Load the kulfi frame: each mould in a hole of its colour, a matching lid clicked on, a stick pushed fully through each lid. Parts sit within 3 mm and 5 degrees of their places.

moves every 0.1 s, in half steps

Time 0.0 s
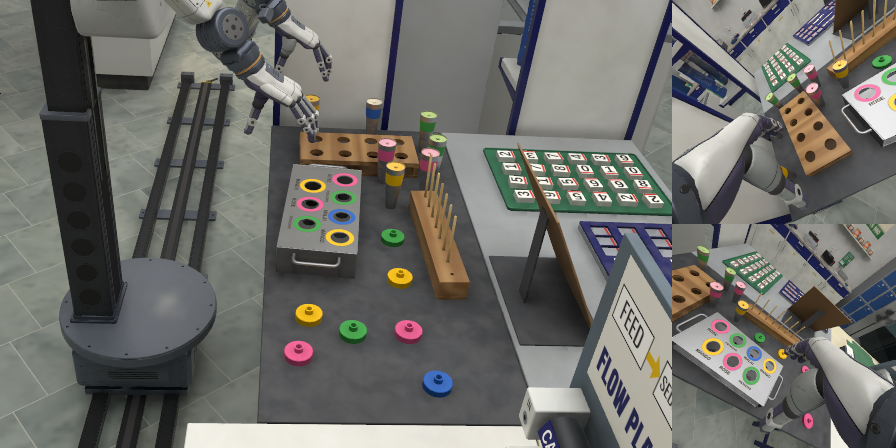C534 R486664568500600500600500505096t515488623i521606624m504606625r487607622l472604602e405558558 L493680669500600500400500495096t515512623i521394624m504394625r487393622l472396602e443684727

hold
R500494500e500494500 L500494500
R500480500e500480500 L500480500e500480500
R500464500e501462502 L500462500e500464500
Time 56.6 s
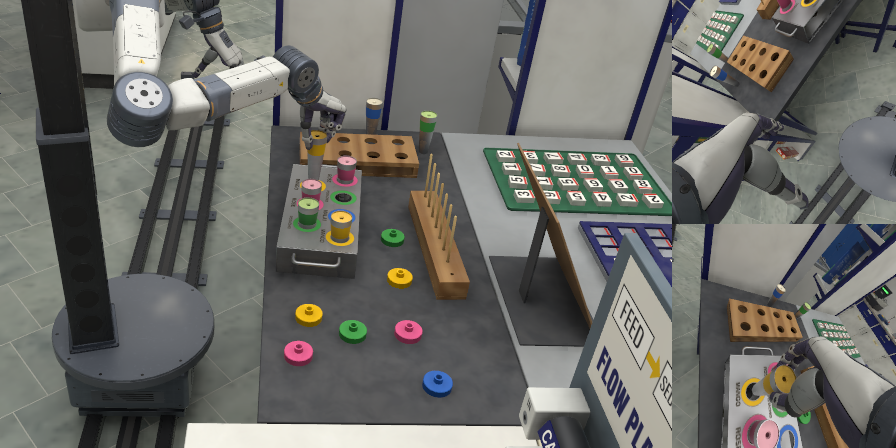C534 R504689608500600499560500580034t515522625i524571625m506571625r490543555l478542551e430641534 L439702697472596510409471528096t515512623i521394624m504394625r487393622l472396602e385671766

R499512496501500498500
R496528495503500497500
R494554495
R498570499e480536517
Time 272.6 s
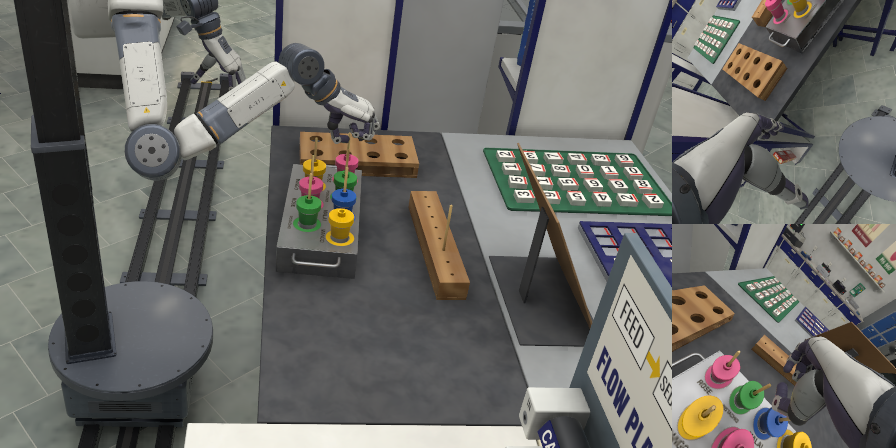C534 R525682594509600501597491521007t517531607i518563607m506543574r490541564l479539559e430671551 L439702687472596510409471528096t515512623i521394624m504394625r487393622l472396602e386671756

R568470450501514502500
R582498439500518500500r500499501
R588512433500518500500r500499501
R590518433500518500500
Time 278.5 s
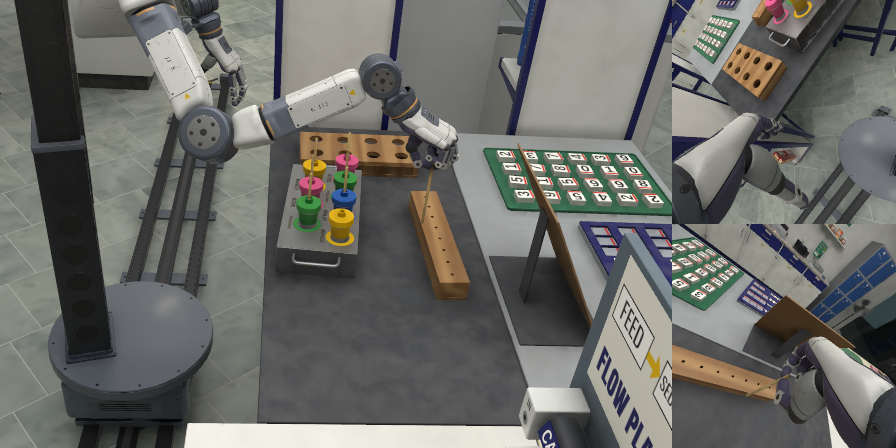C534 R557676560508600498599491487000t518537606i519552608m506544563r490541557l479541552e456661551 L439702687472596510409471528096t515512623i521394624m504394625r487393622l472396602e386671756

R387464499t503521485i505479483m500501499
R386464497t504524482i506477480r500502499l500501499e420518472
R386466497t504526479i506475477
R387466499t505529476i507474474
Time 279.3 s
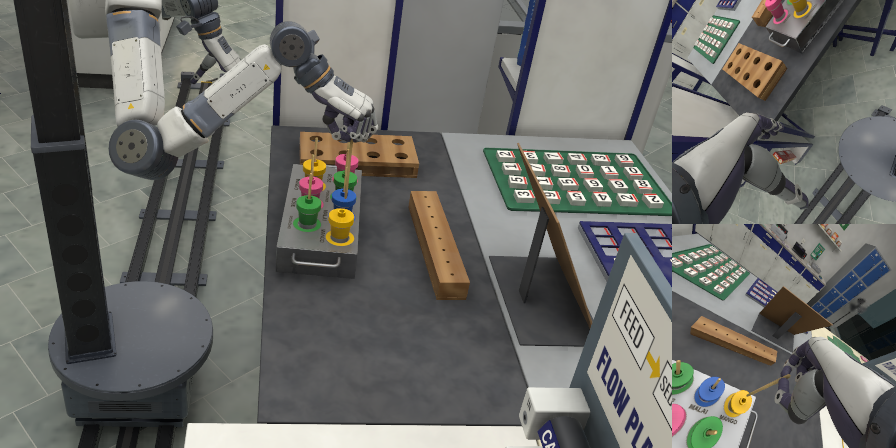C534 R520665559509600498599491487000t517538606i519553609m506545562r490543556l478542551e428666544 L439702687472596510409471528096t515512623i521394624m504394625r487393622l472396602e386671756

R492512500t505526478i507474475
Rt504523482i506476480m500501499r499501499l500501499
Rt503519486i505479484m500501498r499501498
Rt502516490i504483488
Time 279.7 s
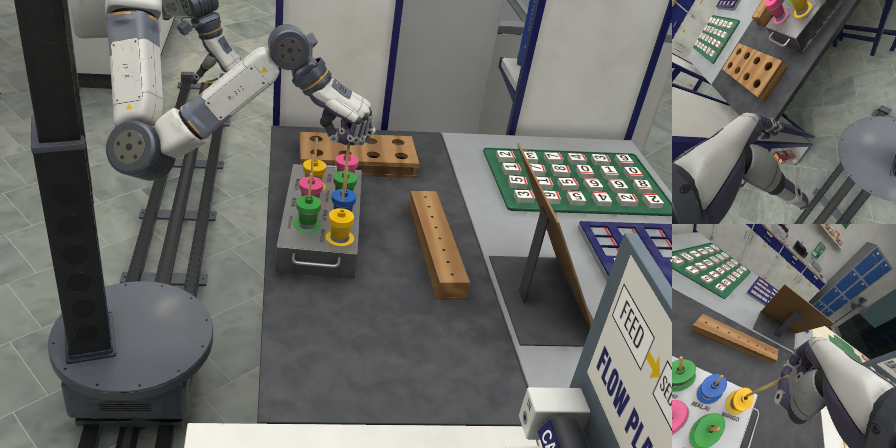C534 R519666559508600499599492487000t517538606i519553609m506546561r489544555l478543550e426667544 L439702687472596510409471528096t515512623i521394624m504394625r487393622l472396602e386671756

Rt502514491i503485489
Rm500500501r500500501
hold
hold
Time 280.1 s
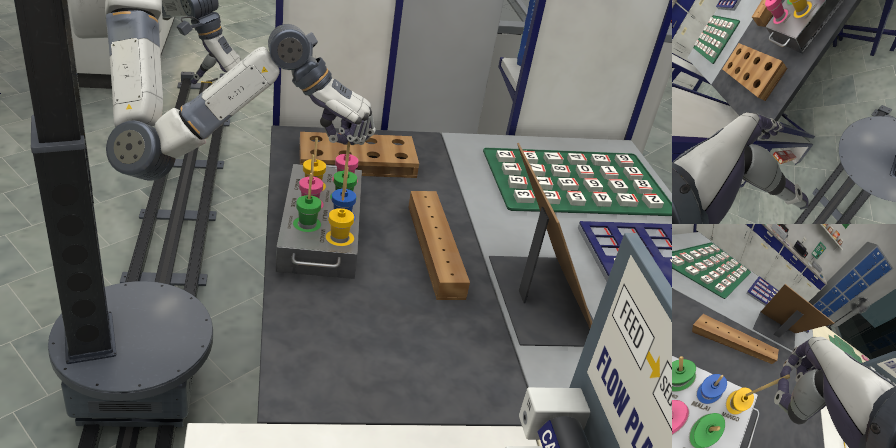C534 R519666559508600499599492487000t518537606i519553608m506546562r490544555l478543550e426667544 L439702687472596510409471528096t515512623i521394624m504394625r487393622l472396602e386671756

R500510500498500499500
R499520498496500499500m500499501l501499501
R498528499496500499500
R500526500
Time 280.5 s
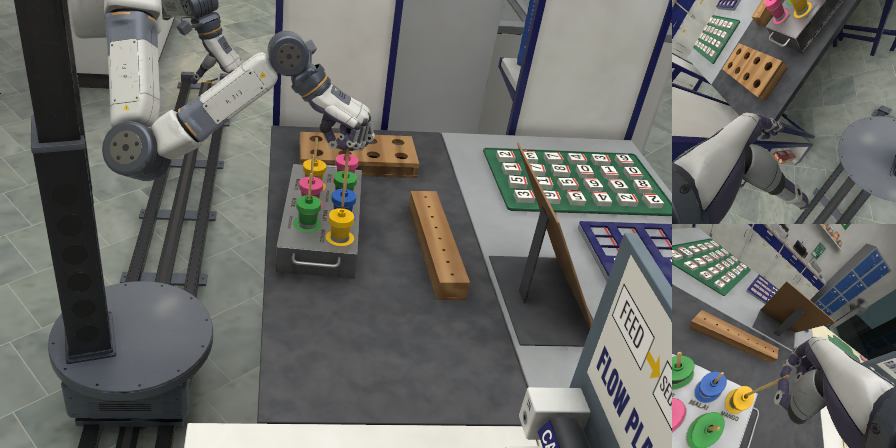C534 R519670559508600496599491487000t518537606i519553608m506545563r490544556l478542550e425668545 L439702687472596510409471528096t515512623i521394624m504394625r487393622l472396602e386671756

R500522500
R500516500
R500510500
R500508500
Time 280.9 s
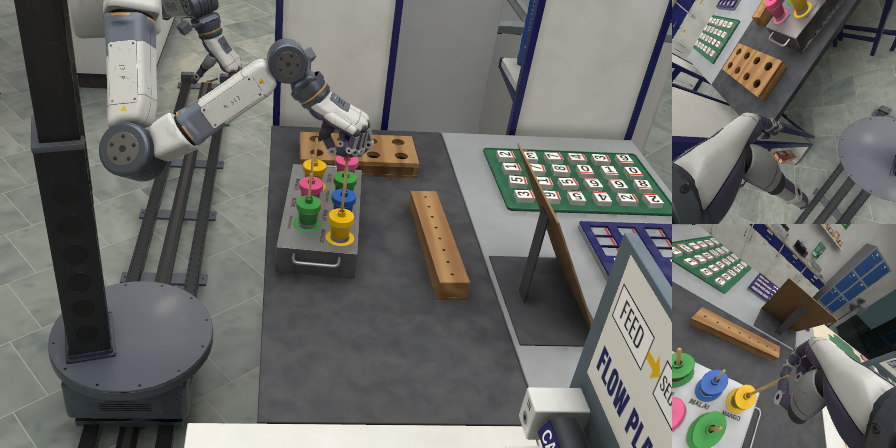C534 R519672559509600496599491487000t517537606i519553608m506545563r490544556l478542550e423669546 L439702687472596510409471528096t515512623i521394624m504394625r487393622l472396602e386671756

R500506500
R500508500t502516490i503484488r500499500
R500510500t503519488i504482486
R500512500t504521485i505479483
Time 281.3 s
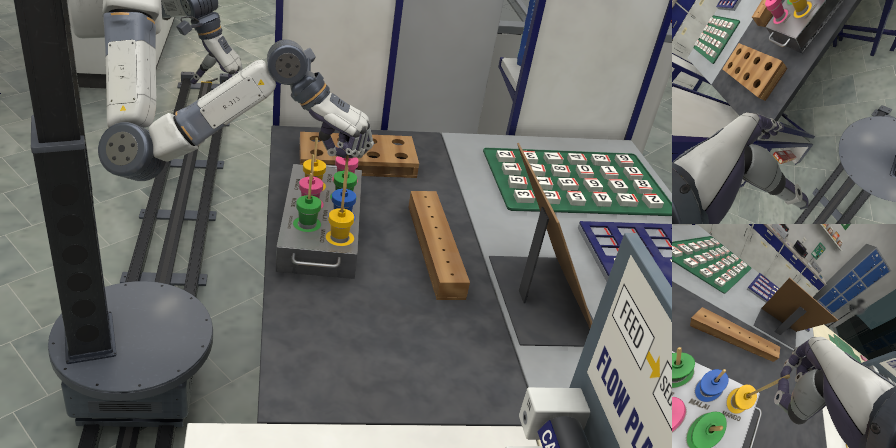C534 R519673559509600496599491487000t517537606i519553608m506545563r490543556l478542551e422669546 L439702687472596510409471528096t515512623i521394624m504394625r487393622l472396602e386671756

R500512500t504524483i506477481
R500514500t505526480i507475478
R500518500t505528477i507473475
R500524500i507473474
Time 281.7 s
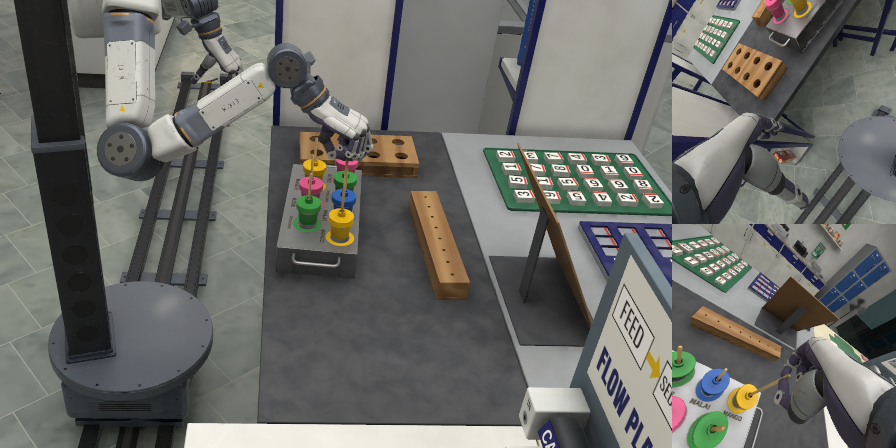C534 R519675559509600496599491487000t517538606i519553608m506545563r490543556l478542551e421670547 L439702687472596510409471528096t515512623i521394624m504394625r487393622l472396602e386671756

R500542500
R500562500
R499576498
R499578498
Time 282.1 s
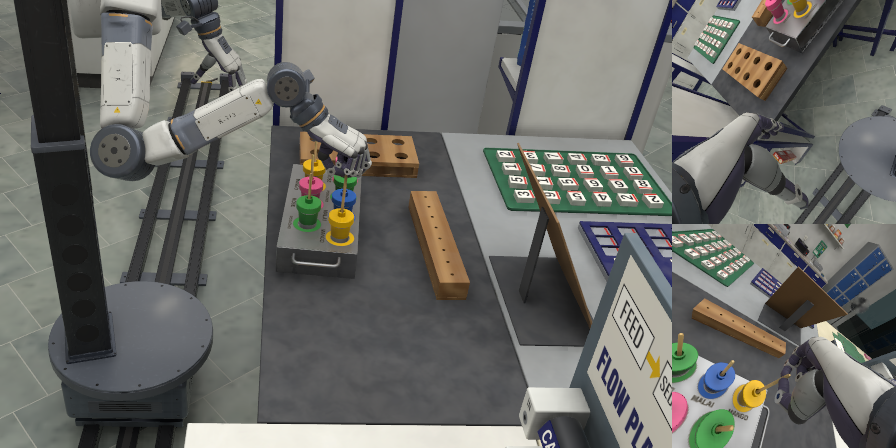C534 R519685559509600496599491487000t517538606i519553608m506545563r490543556l478542551e417672550 L439702687472596510409471528096t515512623i521394624m504394625r487393622l472396602e386671756

R500568500
R500556500
R500542500
R499532498
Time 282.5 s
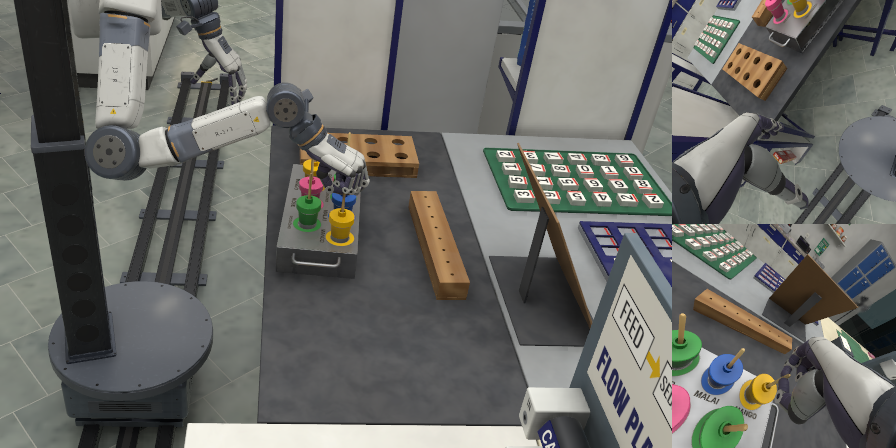C534 R519694559509600496599491487000t517538606i519553608m506545563r490543556l478542551e414674552 L439702687472596510409471528096t515512623i521394624m504394625r487393622l472396602e386671756

R500520500
hold
hold
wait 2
Rt502515491i503483489
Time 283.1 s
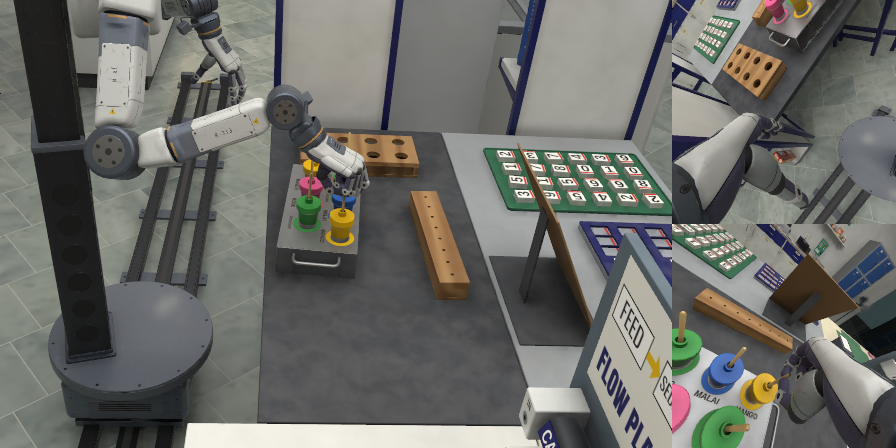C534 R519695559509599496599490487000t517539606i519554608m506545563r490543556l478542551e413674553 L439702687472596510409471528096t515512623i521394624m504394625r487393622l472396602e386671756

Rt500499500i500499500
Rt500498500i500502500
Rt500496500i499504500
Rt501492501i499510500m500499503r500499502l500499501
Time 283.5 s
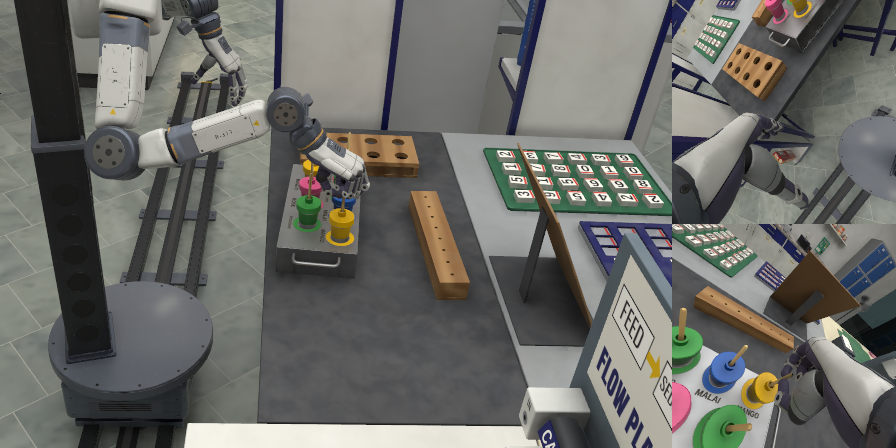C534 R519696559508600496599491487000t517536606i519555608m506545563r490543556l478542551e413674553 L439703687472596510409471528096t515512623i521394624m504394625r487393622l472396602e386671756

Rt501491502i499509499m500499507r501497503l501498505
Rt500496501i499506500m500499509r500498506l500499504
Rt500501500i500501500r500499504l501498504
R501494498i500499500m500500505l500499504
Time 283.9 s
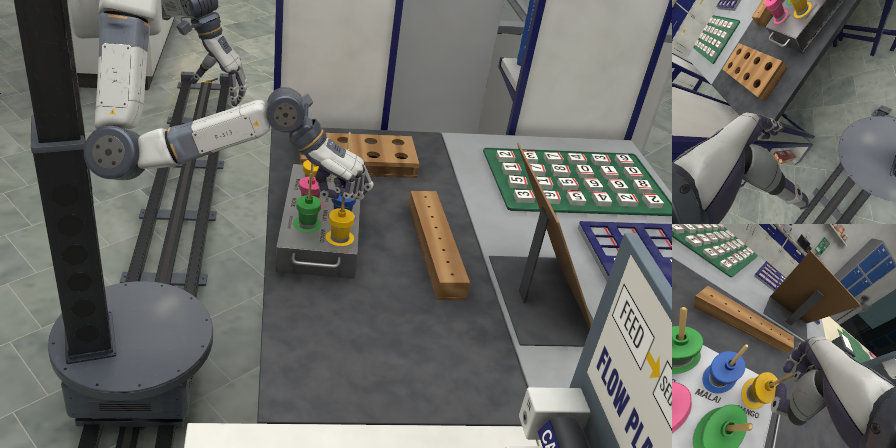C534 R519696559509600496599491487009t518530607i518564608m506543571r490540561l478540555e413674553 L439702687472596510409471528096t515512623i521394624m504394625r487393622l472396602e386671756

R501482498r500501504l501499504
R500460500t498488500i498512499m500500502l500501503
R500434500t497481508i497520508r500500502l501500502
R493414504t497480509r500500502
